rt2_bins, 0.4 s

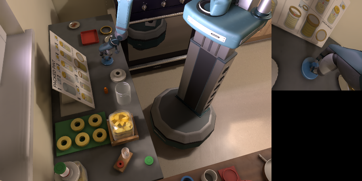R 405 -437 816, 0 0 -100, 60 -80 0, 7, tips 15 30 124, 16 61 125, 7 44 67. Base. Camera 868 432 1828, -36 -44 -82, -76 65 -2

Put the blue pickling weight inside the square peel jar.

0 129 131 149 128 128 128 255 128 128 128 128 128 128 128 128 127 128 128 128
